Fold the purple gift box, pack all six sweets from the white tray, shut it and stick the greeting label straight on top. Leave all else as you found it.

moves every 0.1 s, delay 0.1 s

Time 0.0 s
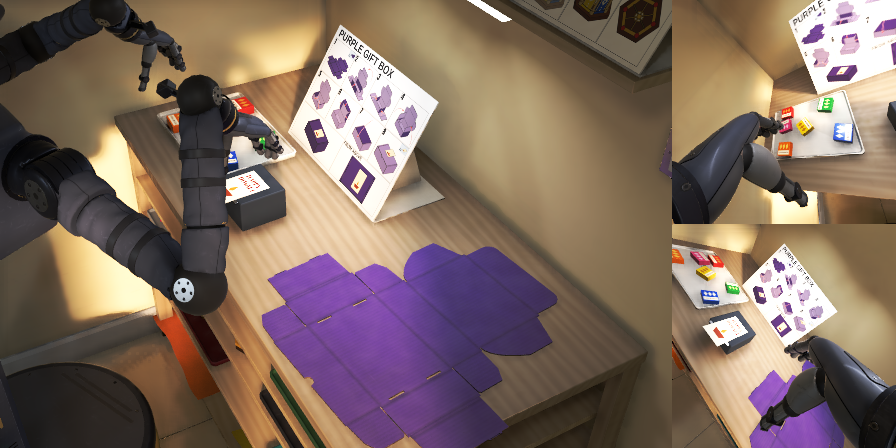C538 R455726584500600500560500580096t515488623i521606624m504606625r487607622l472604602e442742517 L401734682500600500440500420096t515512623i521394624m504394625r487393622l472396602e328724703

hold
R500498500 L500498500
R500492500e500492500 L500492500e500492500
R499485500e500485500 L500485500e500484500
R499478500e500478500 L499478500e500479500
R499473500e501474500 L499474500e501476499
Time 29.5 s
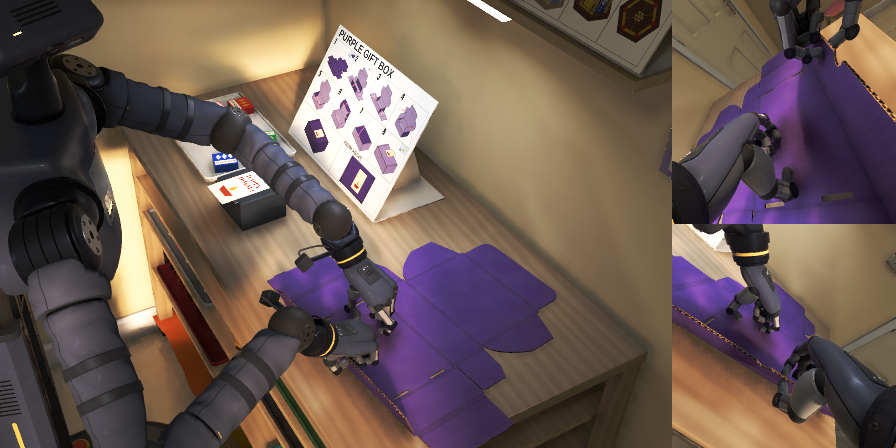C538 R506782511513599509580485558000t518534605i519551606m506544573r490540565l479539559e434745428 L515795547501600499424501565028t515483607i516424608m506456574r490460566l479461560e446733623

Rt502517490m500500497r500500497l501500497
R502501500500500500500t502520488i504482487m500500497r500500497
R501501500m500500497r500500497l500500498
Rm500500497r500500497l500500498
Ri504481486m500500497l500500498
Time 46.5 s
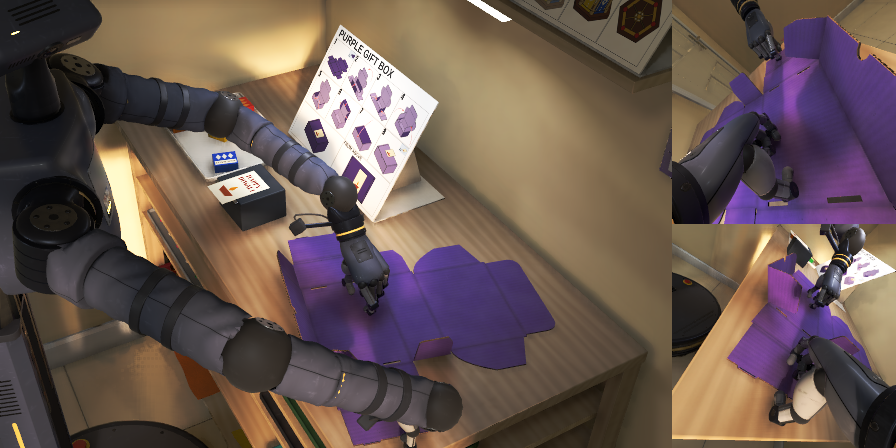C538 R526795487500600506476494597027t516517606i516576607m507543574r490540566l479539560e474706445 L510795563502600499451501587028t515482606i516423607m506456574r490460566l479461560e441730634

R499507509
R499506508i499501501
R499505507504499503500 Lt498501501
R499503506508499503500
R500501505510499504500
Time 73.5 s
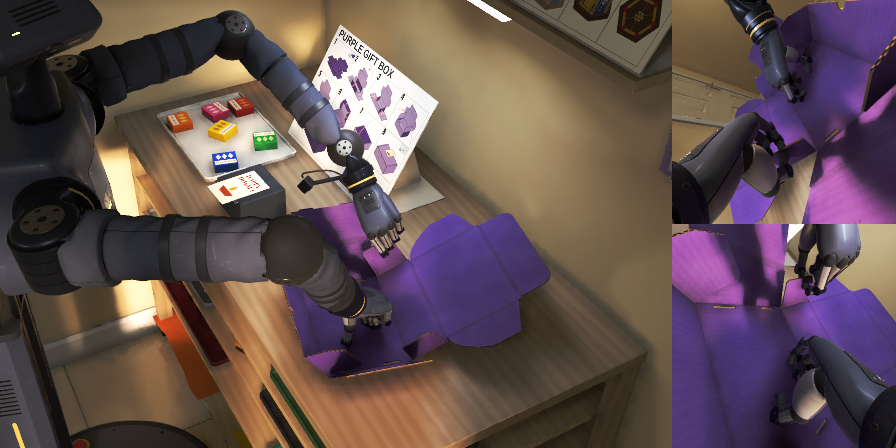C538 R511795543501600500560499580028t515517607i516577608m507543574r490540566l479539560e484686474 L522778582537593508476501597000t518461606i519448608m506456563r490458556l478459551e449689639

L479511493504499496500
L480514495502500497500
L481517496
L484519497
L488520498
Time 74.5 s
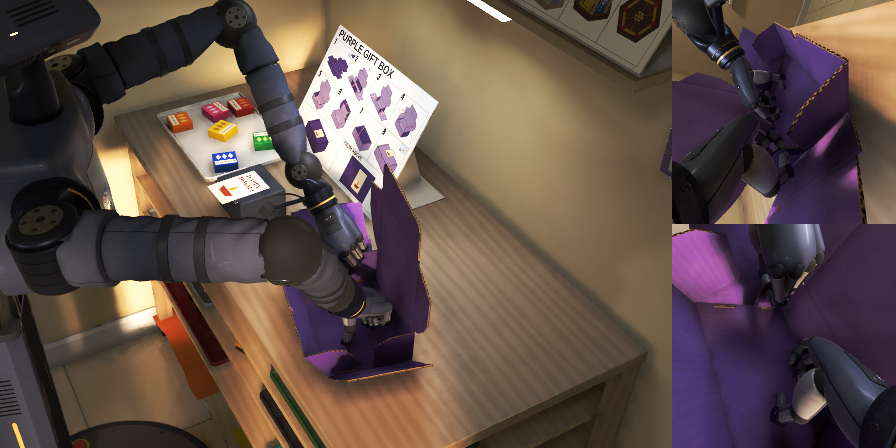C538 R511795543502600500560499580028t515517607i516577607m507543574r490540566l479539560e484687474 L507785578543590512475499597000t518462606i519448608m506456563r490457556l478458550e451680634

Rt498501502 L504516503
L504517503
L504517503501500502500
Ri500498502
Li504520486m500500501
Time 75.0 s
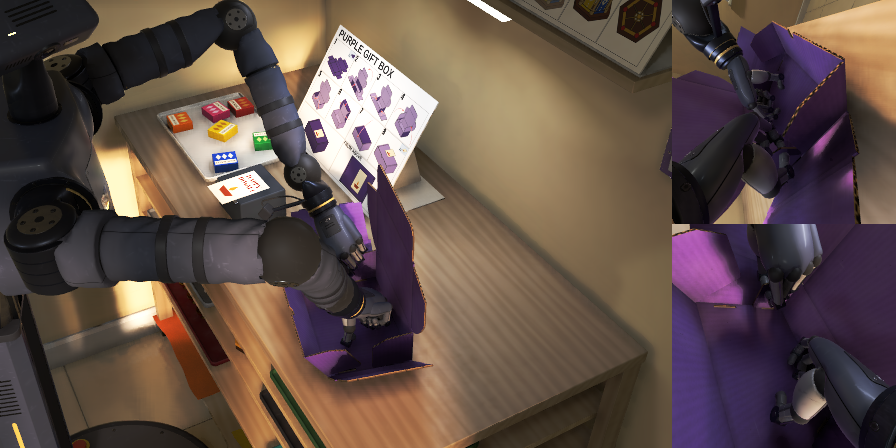C538 R511795543502600500560498580028t514518606i516578607m507543574r490540566l479539560e484687474 L507786578544589513475498597000t519463605i519448606m506455561r490457556l478458550e451681634

Ri501497502
R500513497499498501500
R499503498498498499500e499502491
R500486498498497496500t498499502e497494482
R500466499499497493500t499498501i500499501e495484478
R500452498499497490500t502498499i499501499e492479472
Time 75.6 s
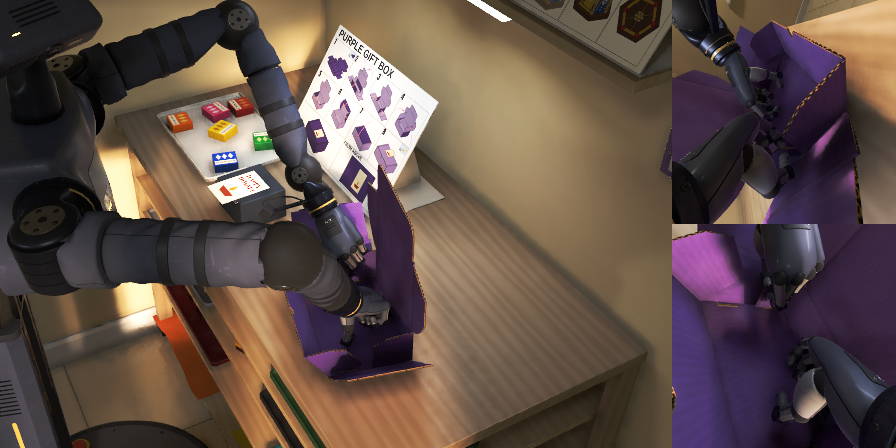C538 R510793542505600499558498581026t513518608i517575609m507543574r490540566l479539560e483686470 L507786577543589513475498597000t518463605i520449606m506454560r490457556l478458550e451680633

R497451493498496489500t503499498i499502498e489484465
R493462481498496489500t503498500i500499498e484497451
R488479465499496489500t501501501i501495498r500500499l500500499e478514440
R484493454499497490500t501504499i500497500r500499500l501500500e470529434
R483498451498497490500t501508498i501496499m500500499r500500499l500500499e463528435
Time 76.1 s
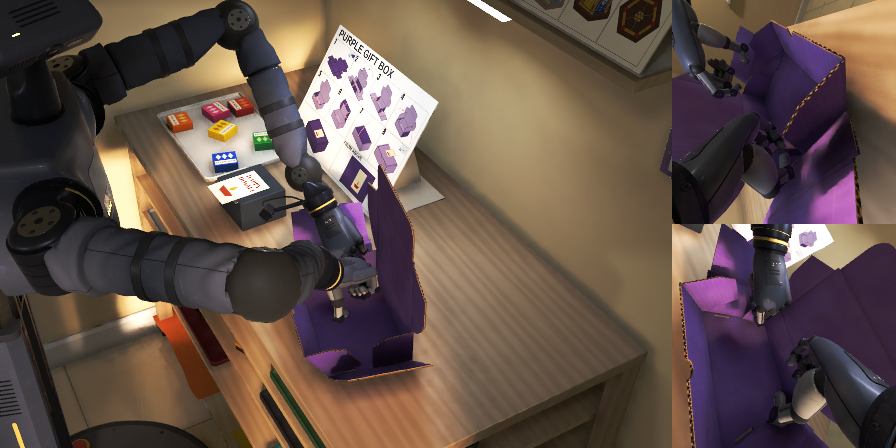C538 R506771534525597497552489585027t516516608i516574607m507543574r490540566l479539559e476682448 L507786578543589513475498597000t518463605i520449606m506454560r490457556l478458550e451680633

R485503453498497490500t501500499i500499501m500500501r500500501l500500501e459526443
R489506457499497491500t501501499i500499500r500501500e457523452 Le501513502
R496512468499498493500t501505499i501494499m500500499r500500499l500500499e467520469
R506517485t500502500i500498500m499500500r499500500l501500500e487514489
R513521498t500504500i500497501r500499500
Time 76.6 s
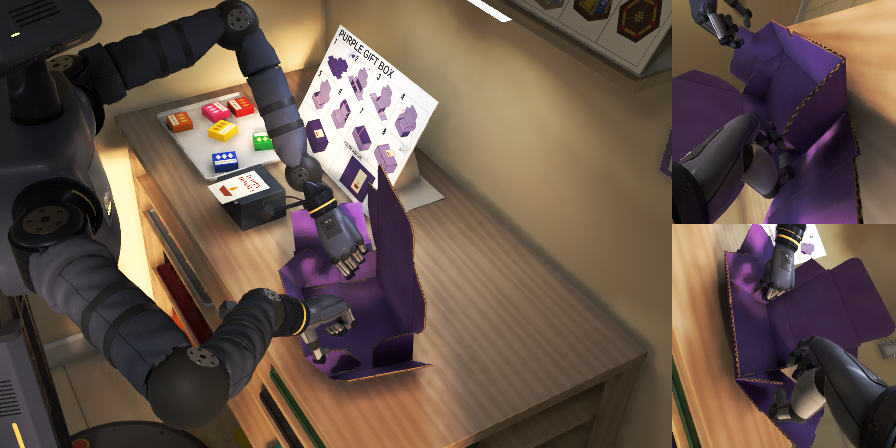C538 R499771511542590497545482588020t517522606i517570607m507543574r490541566l479539560e455695420 L507786577543589513475498597000t518463605i520449606m506454560r490457556l478458550e451681633

R516521504t500502500i500498500
R512517504t501509498i502491497m500500498r500500498l500501498
R507509502t500500499i500498500m501500500r500501500l499500500
Rt500499500i499502501l500500501
Rt500497501i499505502m500501502r500500501
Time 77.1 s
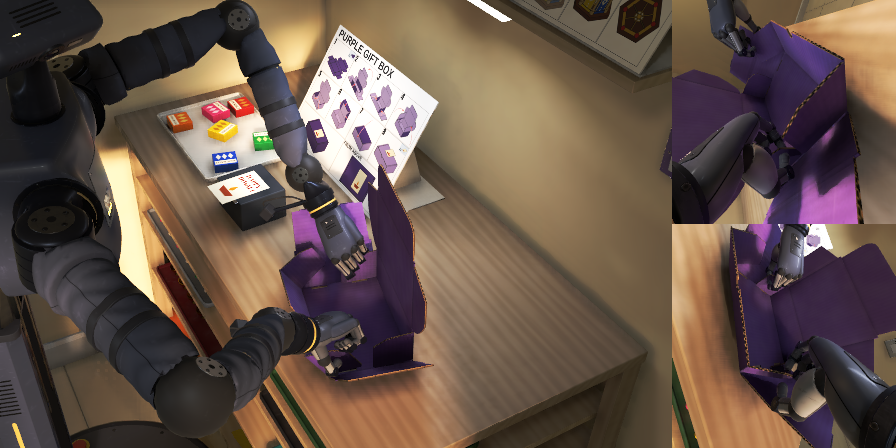C538 R503779510543590496545482588009t517529605i518563606m506543572r490540565l479539558e457700422 L507786578543589513475498597000t518463605i520449606m506454560r490457556l478458550e451680633

Rm500501502
hold
R503503501m500500501
R503503502
R503503503
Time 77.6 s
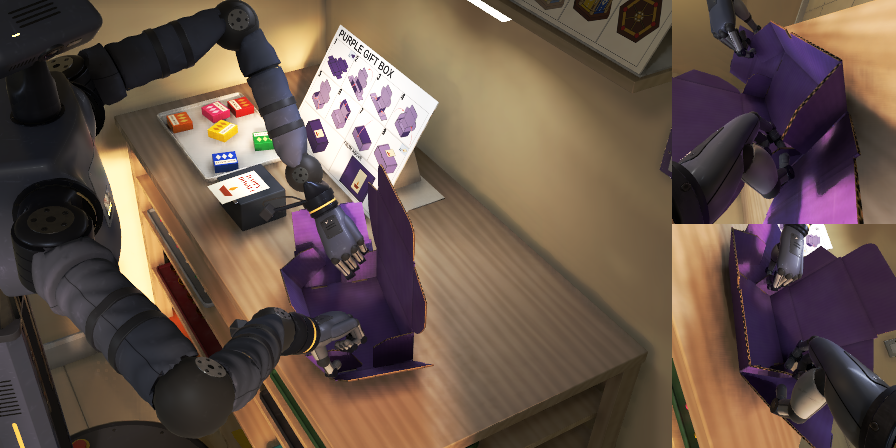C538 R503779510543590496545482588014t517526606i517567608m507544575r490540566l479539560e457700422 L507786578543589513475498597000t518463605i520449606m506454560r490457556l478458550e451681633

hold
hold
hold
R505504504499498501500t500502499i500498499
R506505507498497502500t500508498i501493497m500500497r500500498l500500498
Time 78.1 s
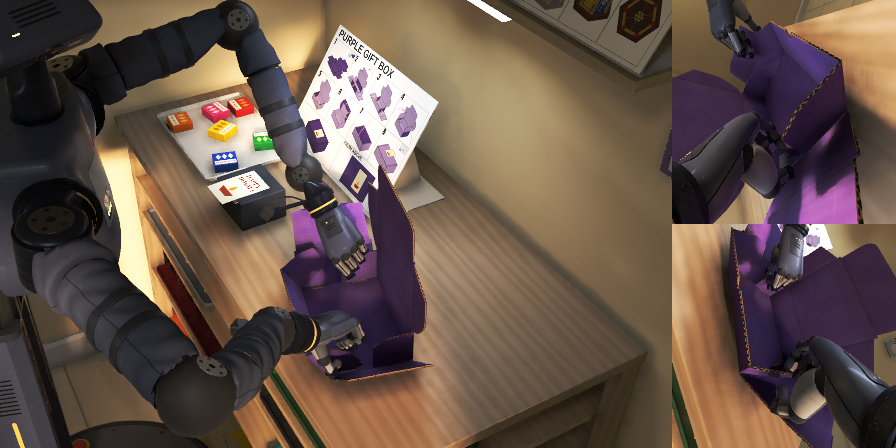C538 R503779511543590497545482588014t517526606i517567608m506544574r490540566l479539560e458700423 L507786578543589513475498597000t518463605i520449606m506454560r490457556l478458550e451681633

R505505506498498502500t501514495i502486494r500500497
R504504503t503520491i504481490m500500497r500500497l501500497
Rt502518492i503484492m500500497r500500497l501501497
Rt502513494i502489495m500500497r500500497
Rt502514493i502488494m500500497r500500497l501500498
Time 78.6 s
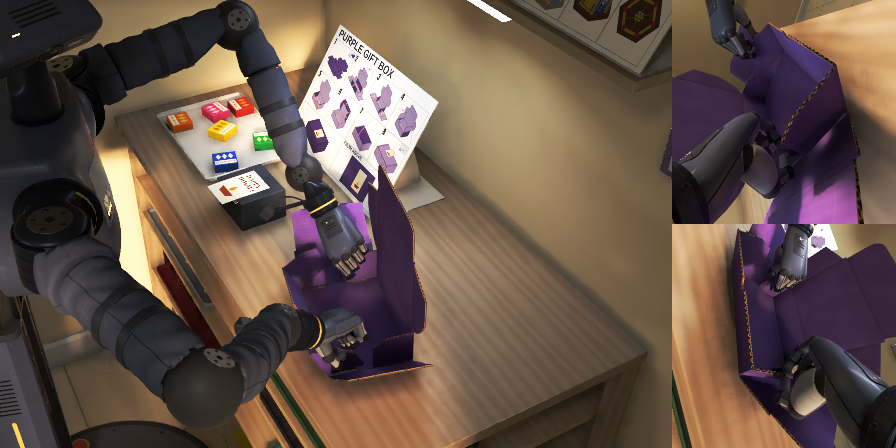C538 R504779512541591496542485589000t517538603i519556604m506544570r490540562l479540556e460699425 L507786578543589513475498597000t518463605i520449606m506454560r490457556l478458550e451681633

Rt503514492i502487493m500500497r500500497l500500498
Rt503517490i502484491m500500497l500500498
Rt504517489i502483490m500500497r500501497l500500498
Rt504518488i503482489m500500497l500501498
Rt505519487m500501498
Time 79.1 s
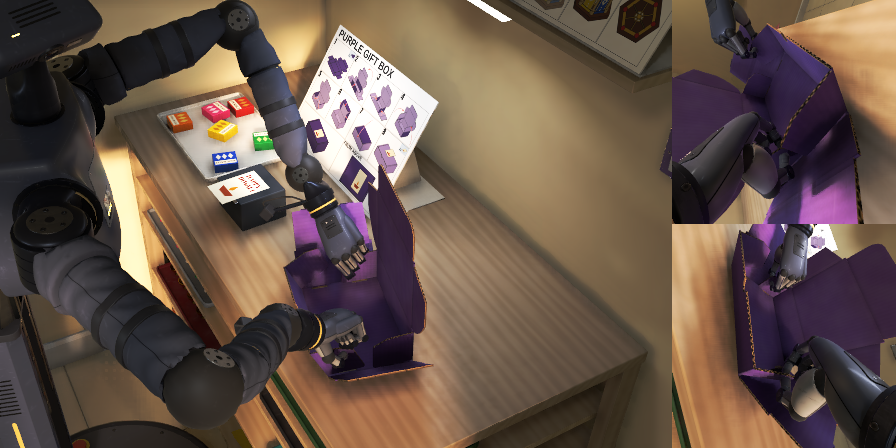C538 R504779512542591496542485589000t516539605i520555606m507544565r490541558l479540553e460698425 L507786578543589513475498597000t518463605i520449606m506454560r490457556l478458550e451681633

R503503503499500502500m500501498r500501499l500501499 L502514503
R507506506497499508500 L502509503
R511509511495498515500e522482523 L503505503
R512510513493497518500i504482487r499501499l500501499e525478531 L503501503e500502501
R510509513493496518500e525475535 L503499503e499499502
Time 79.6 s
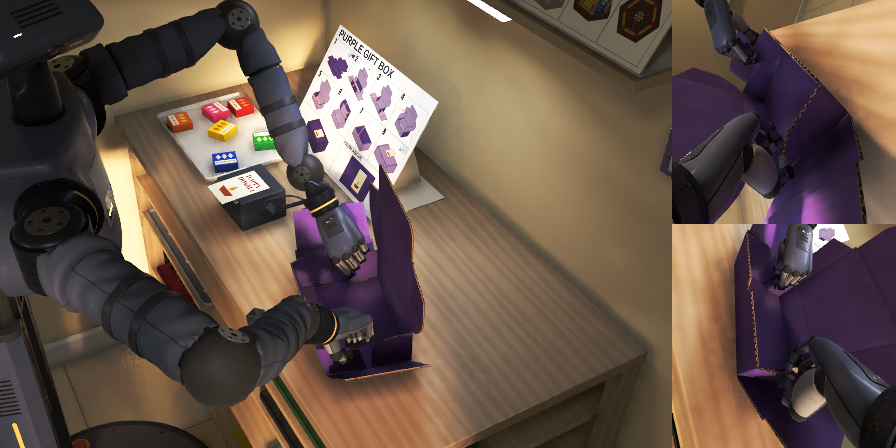C538 R507781514528596493541495591000t515539605i519555606m507545563r490542557l478541552e464694429 L508786578542590513475497597000t518463606i520449607m506455561r490457556l478458550e451680633

R509507510495497516500e522475536 L500498501e500498500
R507506507496498513500e518479534 Lt502478485i504519484e501500499
R507507506496498512500e515487531
R509508505496499513500e511501522 L500501499
R510510505496499515500t507521486i504484489r500501500e508518513
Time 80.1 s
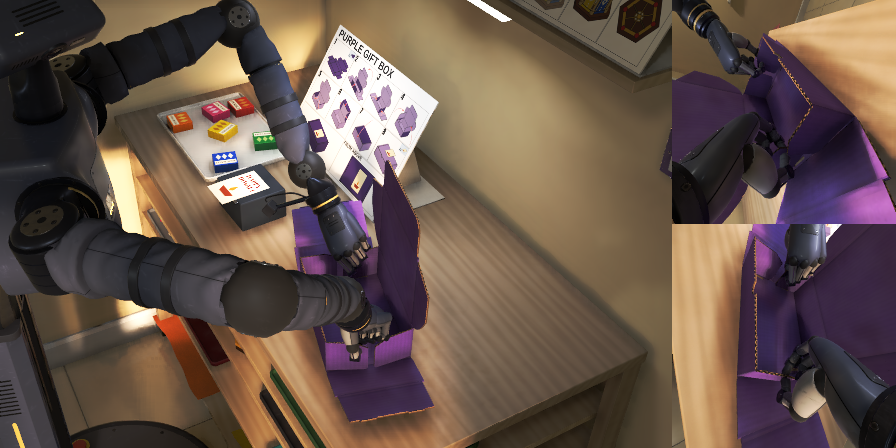C538 R509784519503599485535513593000t515538605i519554605m507545562r490542556l478542551e475683446 L508785579542590513475498597000t518463606i519450608m506455562r490457556l478458550e451679634

R506510504497499512500e505524506
R502512502498500507500
R501513501499501503500t506522486i503486491
R501513501e501513501
hold
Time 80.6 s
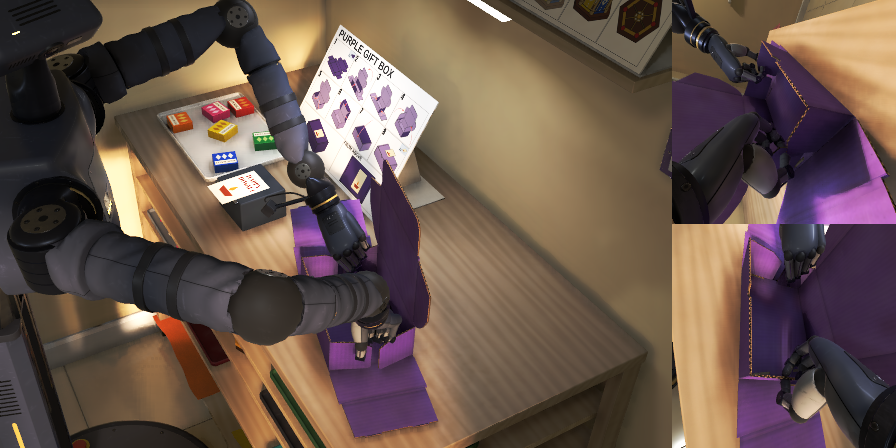C538 R511785520491598483532519593000t515537605i520552603m507545562r490543556l478542550e477689449 L508785579542590513475498597000t518463607i519450608m506455562r490457556l478458550e451680634

R501513500
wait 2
Lt502480486i504517485
Lt501490494i502509494
Lt500501500i500500501
Lt500502500i500498501
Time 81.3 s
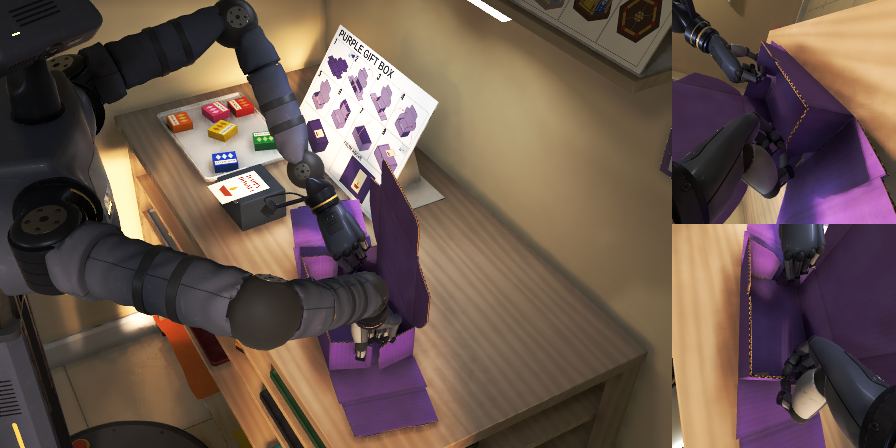C538 R511786520491598483533519593000t514537605i520552603m507545562r490543556l478541550e477690448 L508785579542590513475498597000t518463607i519450608m506455562r490457556l478458550e451680634

Lt500503500i500497500
Lt500504500i499496500
Lt500509499i499488499m500501504r500501502l500501501
Lt499508501i498488500m500502507r500502506l501502505
Lt499505500m500502508r500501505l500502504
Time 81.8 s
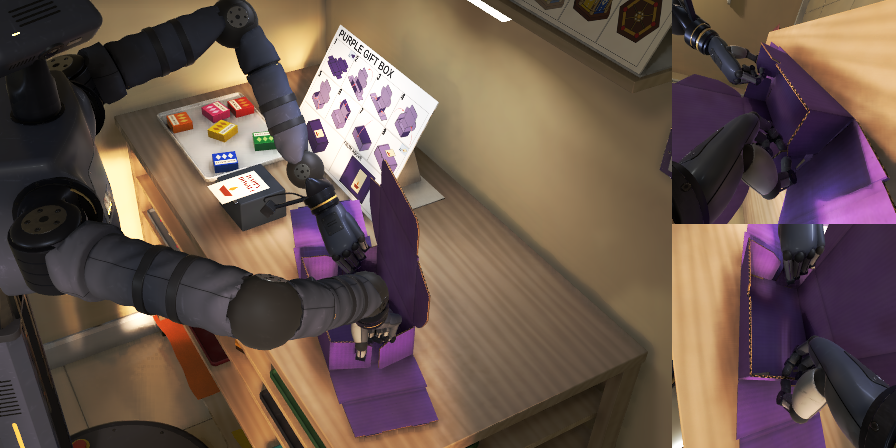C538 R511786520491598483533519593000t514537605i520552603m507545562r490543556l478541550e477690449 L507785578542590513475498597008t518471606i518441608m506456564r490458557l478459551e451680634

Li499497500m500500506r500501503l500500505
Lt499502499i500497499m500499505r500502504l500501504
L503487501t499503499l501501504
L503467501i500497500
L505456507499500500500t499504500i499496500m500500501r500500502
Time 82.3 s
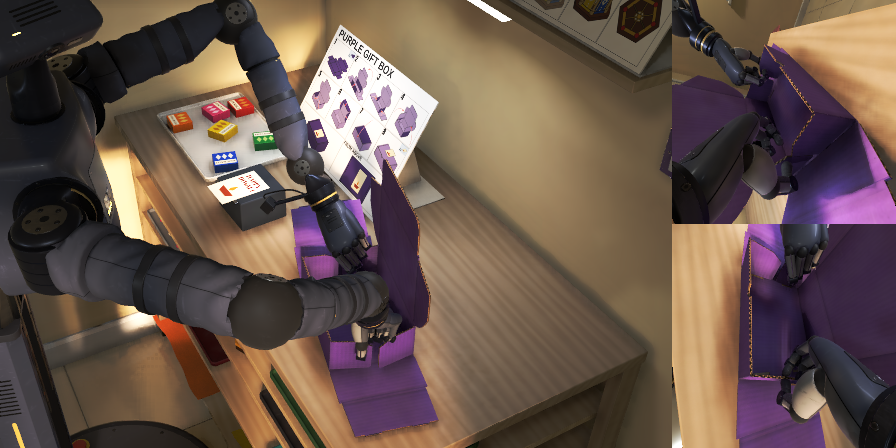C538 R511786520491598483533519593000t514537605i520552603m507545562r490543556l478541550e477690449 L508781578542590513475498597017t517476606i517433607m506456573r490461564l479461558e450678634

L508458516497501500500l500500501
L512466528495502499500t500503501i499495500
L516476539494503498500t501500500r500499501
L510485546493504498500t500501500i499496500e464527547
L500491549492504498500i500498500
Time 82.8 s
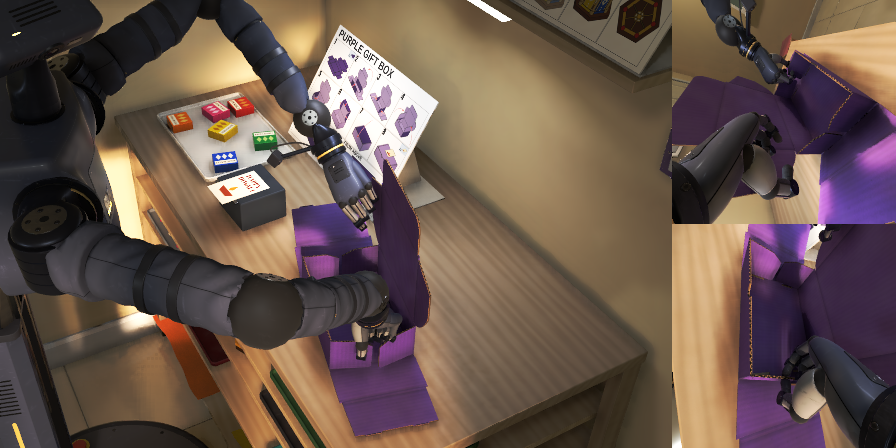C538 R511786520491598483533519593000t514537605i520552603m507545562r490543556l478541550e477690449 L512762591545589505479505598023t517480606i516427608m506456574r490460566l479461560e438671648

L489497548492504498500t500502500i500498500
L480503546493504498500t500501500
L476506544493504498500t500501500
L475506542493503498500t500501500i500499500
L475506542493503498500
